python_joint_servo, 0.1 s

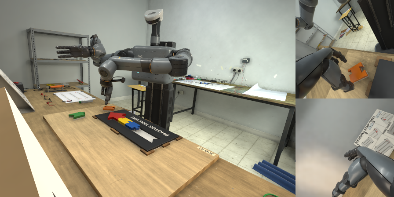R joints -17 76 36 144 -151 59 -24, 514 -284 1214, 89 46 -2, 46 -88 -14, 96, tips 17 -13 122, 29 106 124, 6 107 125, -18 107 121. L joints 78 30 -73 103 113 -64 -67, 392 -137 934, 6 -12 -99, 81 59 -2, 44, tips 17 -5 124, 27 -87 125, 6 -44 75, -13 -40 66. Torso joints 650. Base. Camera 1140 483 1209, -88 -41 -26, -44 90 6
right.servo_j([-0.301, 1.322, 0.633, 2.510, -2.629, 1.029, -0.423])
right.gripper.move(0.096)
right.move_thumb(0.017, -0.013, 0.122)
right.move_index(0.029, 0.106, 0.124)
right.move_middle(0.006, 0.107, 0.125)
right.move_ring(-0.018, 0.107, 0.121)
left.servo_j([1.353, 0.525, -1.275, 1.794, 1.967, -1.119, -1.174])
left.gripper.move(0.044)
left.move_thumb(0.017, -0.005, 0.124)
left.move_index(0.027, -0.087, 0.125)
left.move_middle(0.006, -0.044, 0.075)
left.move_ring(-0.013, -0.040, 0.066)
torso.move(0.650)
base.move(0.000, 0.000, 0.000)

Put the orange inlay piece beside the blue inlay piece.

right.servo_j([-0.300, 1.322, 0.633, 2.510, -2.628, 1.029, -0.424])
left.servo_j([1.355, 0.519, -1.285, 1.796, 1.962, -1.096, -1.163])
left.move_thumb(0.016, -0.005, 0.124)
